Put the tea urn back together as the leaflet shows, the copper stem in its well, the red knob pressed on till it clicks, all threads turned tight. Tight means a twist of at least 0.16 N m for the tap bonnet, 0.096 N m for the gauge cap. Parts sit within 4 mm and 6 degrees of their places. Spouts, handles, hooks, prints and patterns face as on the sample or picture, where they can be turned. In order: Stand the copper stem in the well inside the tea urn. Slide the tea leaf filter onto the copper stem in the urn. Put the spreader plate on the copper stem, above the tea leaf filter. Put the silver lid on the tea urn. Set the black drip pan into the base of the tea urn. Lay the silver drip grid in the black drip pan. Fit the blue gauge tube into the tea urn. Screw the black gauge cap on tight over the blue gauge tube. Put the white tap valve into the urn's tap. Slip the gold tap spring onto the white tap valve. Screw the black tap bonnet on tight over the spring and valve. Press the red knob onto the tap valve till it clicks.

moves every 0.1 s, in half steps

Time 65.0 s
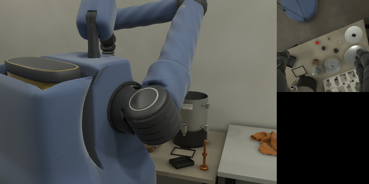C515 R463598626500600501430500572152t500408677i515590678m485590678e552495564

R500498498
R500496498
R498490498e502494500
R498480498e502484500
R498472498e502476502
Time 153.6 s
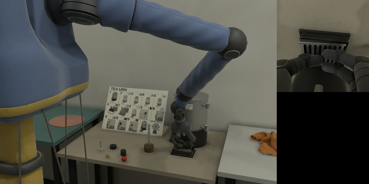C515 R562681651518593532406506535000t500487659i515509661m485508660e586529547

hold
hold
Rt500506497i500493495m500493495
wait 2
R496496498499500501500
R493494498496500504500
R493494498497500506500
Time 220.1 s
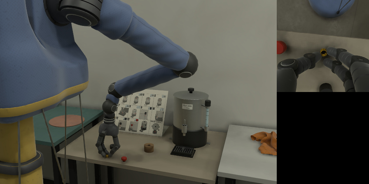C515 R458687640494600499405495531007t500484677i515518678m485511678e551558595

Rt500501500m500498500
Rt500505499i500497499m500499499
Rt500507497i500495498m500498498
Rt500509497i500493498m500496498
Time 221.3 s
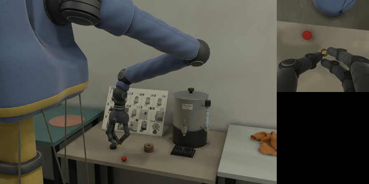C515 R474669642494600500405494532001t500488676i515518678m485506676e562544590

R590452514
R590452514
R589454513
R590454514500502497500
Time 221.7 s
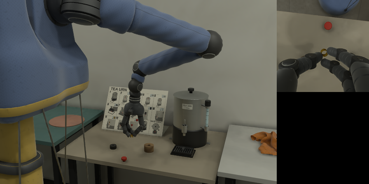C515 R494659645494600499405494532001t500488676i515518678m485506676e572534580

R589454513e537450460
R589454513
R590454514
R590454514500502500500
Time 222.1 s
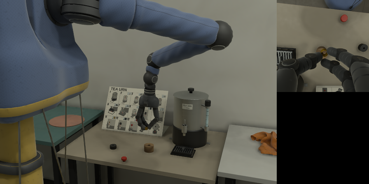C515 R514649648494600499406495533001t500488676i515518678m485506676e579524571

R590454514
R592456513
R590456514e518462472
R590456514
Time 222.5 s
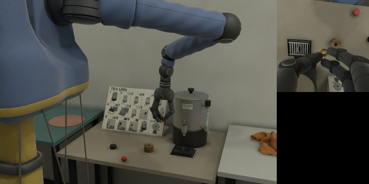C515 R535640651494600500406494533001t500488676i515518678m485506676e584516563

R592456513499502499500
R592458513
R592462513i500490497
R587470514
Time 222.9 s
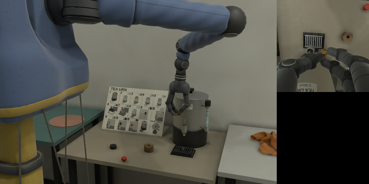C515 R555632654494600499406495534001t500488676i515518678m485506676e587509558

R579482511e503484497
R548510507
R514534503
R496530498
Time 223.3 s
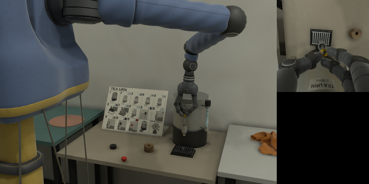C515 R564636656494600498406495534001t500488676i515518678m485505676e587509558

R494508500501502499500
hold
hold
Rt500505498i500490496
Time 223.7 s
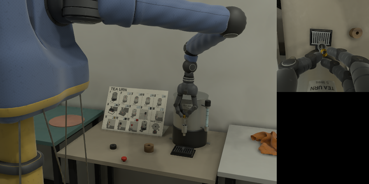C515 R564637656494600499407495535001t500488676i515518678m485505676e587510558

hold
R499500499496500501500
R503504500491500505500
R501506501493500507500
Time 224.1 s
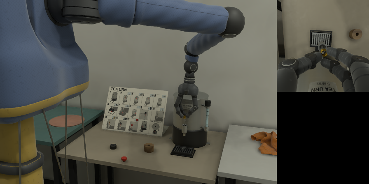C515 R565638656492600496407494535001t500488676i515517678m485505676e586510560

R500506500
R499506499
R497508497
R497508497
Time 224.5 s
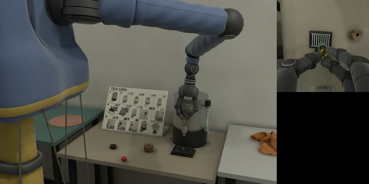C515 R565640655491599495407493536001t500488676i515517678m485505676e586511561

R497508500
R497508500
R497508500
R497508500
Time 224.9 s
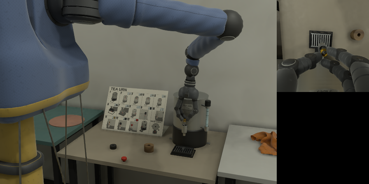C515 R565642656491599495407493535001t500488676i515517678m485505676e585513561

R497508500
R499508499
R496508498
R496508498
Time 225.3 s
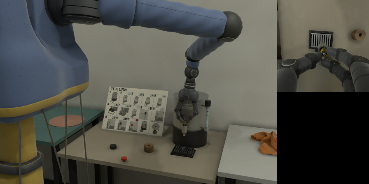C515 R565645656491599495407493536001t500488676i515517678m485505676e585514562

R497508500
R497508500
R497508500
R496508498
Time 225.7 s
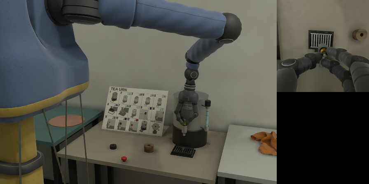C515 R565648656491599495407493536001t500488676i515517678m485505676e585516562

R496506498
R499496499
R499496499
hold
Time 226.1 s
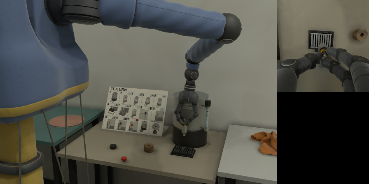C515 R565648656491599495407493536001t500487676i515517678m485505676e584516562

hold
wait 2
R497496500500502500500t500505499i500492497
R497498500500504500500t500502500i500496499
R499496499t500500499i500501500
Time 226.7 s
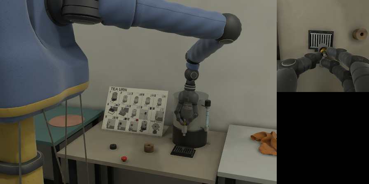C515 R565648656491599495407493536002t500487677i515517678m485505676e584516562

R499490499t500499499i500502500m500502500
R497470500t500497499i500503500m500504500
R497446497t500496500i500503500m500505500
R495426486500498500500t500489500i500509500m500515501
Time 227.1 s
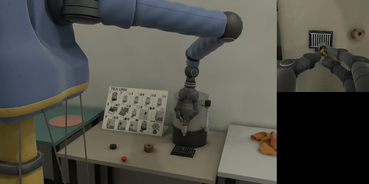C515 R565642656491599495407493537008t500484676i515520678m485508676e585514561

R485422473500494497500t500482501i500517500m500523502
R451454474500492497500t500480501i500518500m500525502
R417492482501490499500t500486500i500512500m500518501e498500507
R398522491501488499500i500504500
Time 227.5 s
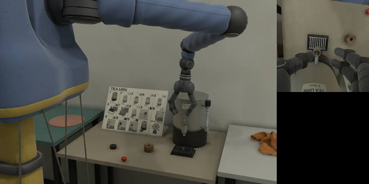C515 R556633651493600496405494532048t500464677i515537678m485533678e587509557

R398532500501488499500m500504500
R400538501501488499500i500499500
R401538503501488499500
R401536503501488499500e476532547
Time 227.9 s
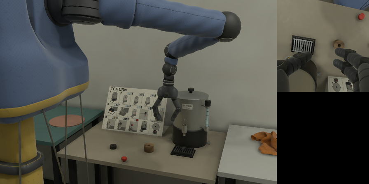C515 R535641651495600496403496523052t500462676i515538678m485536678e584515565

R399536504503488497500e474530549
R399536507503488497500e470532553
R401538508503488497500e466538554
R401538511503488497500e463538557
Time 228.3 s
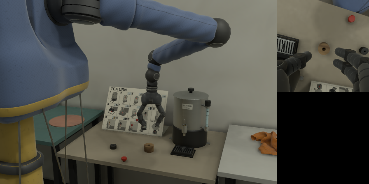C515 R514649653497600498401497514052t500462676i515538678m485536678e577522577

R402538510501488499500e460540557
R402538513501488499500e456540558
R405536515503490497500e451538559
R402538515503488497500e446542559
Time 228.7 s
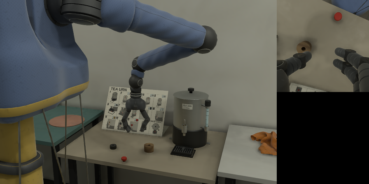C515 R493658656499600499400499506052t500462676i515537678m485536678e567530591

R403538517503488497500e444540558
R405538518503488497500e440536559
R407540521503488497500
R413544527503488497500
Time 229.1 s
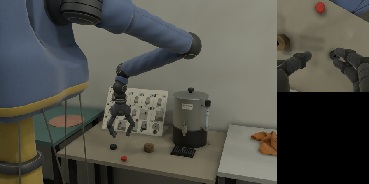C515 R472667661501600500400501496052t500462676i515537678m485536678e553539604

R427548527503490497500
R457546530503492500500
R486538529503494500500
R498522518
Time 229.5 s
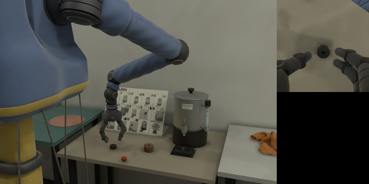C515 R463678667502600501401502490052t500462676i515537678m485536678e542546611

R500506506
hold
hold
R499518499t500504500i500496500m500496500
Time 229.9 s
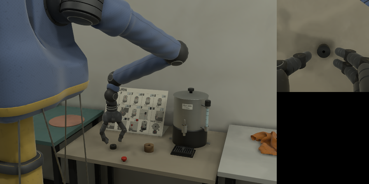C515 R463679668502600502401502490052t500462676i515537678m485536678e542547611

R499538499t500505500i500495500m500495500
R499540499i500495500m500495500e489520500
R497530500t500505500i500495500m500495500
R497514500t500505500i500495500m500495500
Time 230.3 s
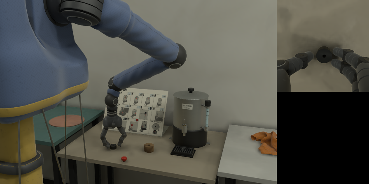C515 R463687668502600502401502490042t500467676i515532678m485531678e540550611

Ri500495500m500495500
Rt500504500i500495500m500495500
Rt500504500i500495500m500495500
Rt500504500i500495500m500495500
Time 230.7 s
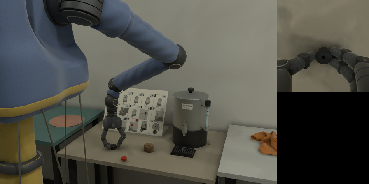C515 R463687668502600502401502490032t500472676i515527678m485526678e540551611

Rt500499500i500495500m500499500
Rt500505499i500496499m500496499
Rt500511496i500492497m500492497
Rt500517494i500490496m500489496
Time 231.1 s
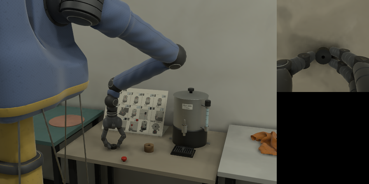C515 R463687668502600502401502490029t500473677i515525678m485524678e540551611

Ri500489496
R497494497t500516495m500489497
R497478494t500515495i500488496
R499458490
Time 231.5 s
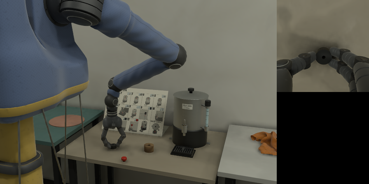C515 R463686667502600502401502490028t500474676i515525678m485524678e541550611

R511444476500498500500m500488496
R528438463
R553440463500498500500
R574444471500496500500e564450457
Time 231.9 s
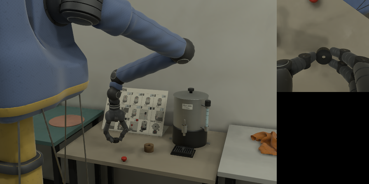C515 R469673661502600503401502488028t500474676i515525678m485524678e550543605

R584448476497496500500e565448452
R587450479497496500500e561452448
R584454479e560456444
R587452481500498500500e556454442
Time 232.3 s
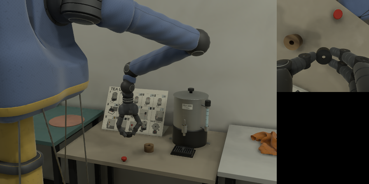C515 R488663656502600502401502486028t500474676i515525678m485524678e564532594

R587452481500496500500
R588452483
R590454484499498499500
R588454486499496499500
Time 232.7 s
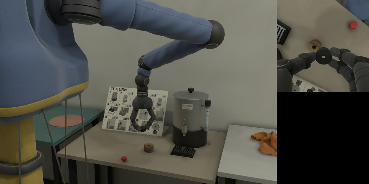C515 R508653653501600503401502483028t500474676i515525678m485524678e575522580

R590454487e539456442
R588452489499496499500e534456446
R588452491e531458446
R591452492500498500500e529462443
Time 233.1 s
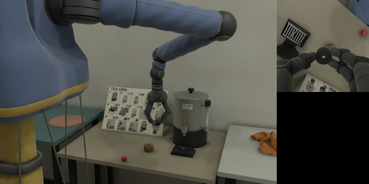C515 R528643650502600502402502481028t500474676i515525678m485524678e583513568

R591452491500496500500e524464447
R591454494
R589454499499498499500
R591460500499496499500
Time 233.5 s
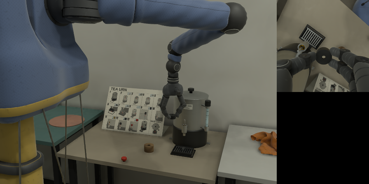C515 R548634649501600502402502479028t500474676i515525678m485524678e588505557

R582474511
R567494519
R540520522501498499500e495506515
R515534519
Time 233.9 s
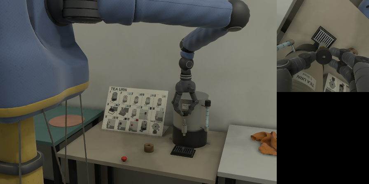C515 R563633652501600502403501476028t500474676i515525678m485524678e588504555

R500524511
hold
hold
hold
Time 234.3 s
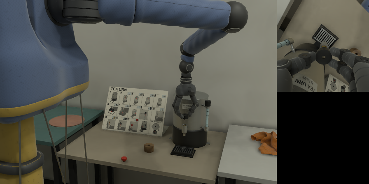C515 R564636654502600502403502476028t500474676i515525678m485524678e588505557

R496498498
hold
hold
R494496500
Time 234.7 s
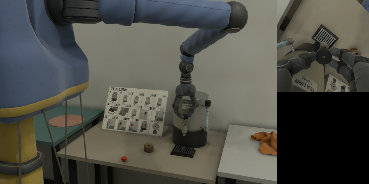C515 R564637654502600502403502476028t500474676i515525678m485524678e588505557

hold
hold
hold
R497500500
R499504499
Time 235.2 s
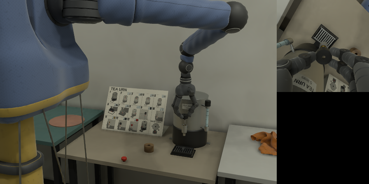C515 R563637654502600502403502476028t500474676i515525678m485524678e588505557

R499508499499500501500
R499508499
R497508500
R497508500500498500500
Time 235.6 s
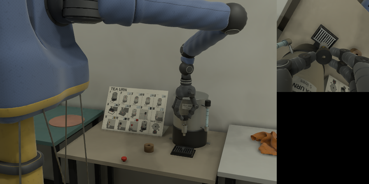C515 R563639654501600502403501476028t500474676i515525678m485524678e587507558

R499508499500494500500
R497508497500492500500
R496508498500492500500
R497508500501494499500
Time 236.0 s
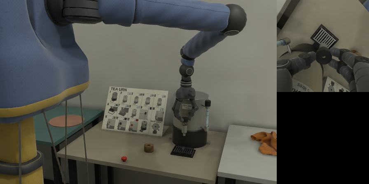C515 R563642654500600502404501471028t500474676i515525678m485524678e587508558

R497506500501494499500
R497506500500492500500
R497506500500492500500
R497508500500494500500
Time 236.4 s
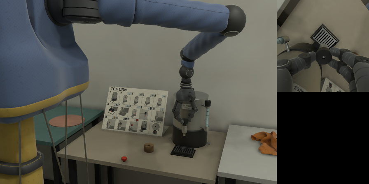C515 R563644654501600502406501466028t500474676i515525678m485524678e587509559

R496508498500494500500
R496508498500492500500
R496506498500492500500
R496506498500492500500
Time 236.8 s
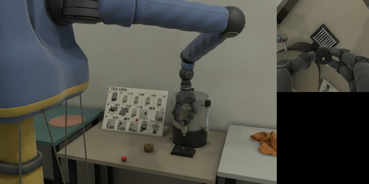C515 R563646654500600502408501461028t500474676i515525678m485524678e587510559

R497508500501492499500
R497508500501494499500
R497506500500494500500
R496504498
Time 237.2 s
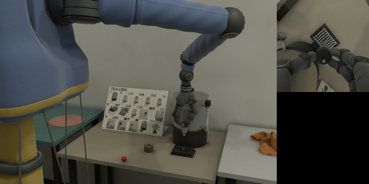C515 R563648654500600502410501456027t500474676i515525678m485523678e586510560

R494500500500498500500
hold
R497496500500502500500
hold
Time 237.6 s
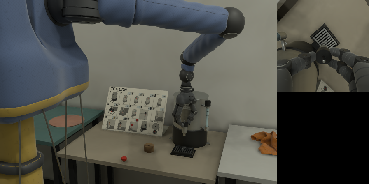C515 R563648654500600502410501456027t500474676i515524678m485523677e586510560

hold
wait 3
R494498500500540500500
R496498498500582500500
R496498498501598501500e499528490
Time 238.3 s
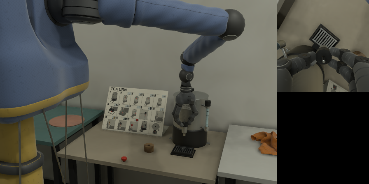C515 R563648654501600502401501484027t500474676i515524678m485523677e586513558

R496498498501600501500
R494498500499574501500
R494498500499534501500
R496498501500508500500
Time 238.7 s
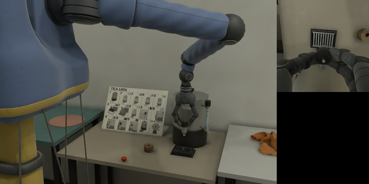C515 R563649654501600501406500534027t500474676i515524678m485523677e586517557

hold
R497496500
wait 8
R496498498t500510497i500492498m500493498
R494498500501500499500t500502500i500498500m500498500
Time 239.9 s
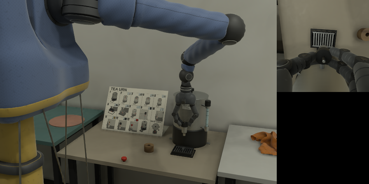C515 R563649654501600502406500535028t500473676i515524678m485523677e586517557

R493498501t500499500i500501500m500501500
R492498500t500498500i500503500m500503500
R482500495502502496500t500498500i500504500m500504500
R473500489503502494500t500496499i500507500m500507500
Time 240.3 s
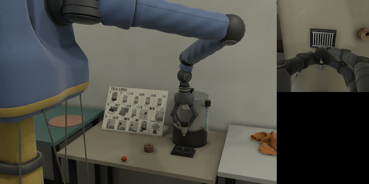C515 R562649653503600503406502535037t500466677i515527678m485526678e586517557

R465500481503500492500t500496499i500507500m500508500
R461502479505500487500t500498499
R459502486506500486500
R458502496505502487500t500503499
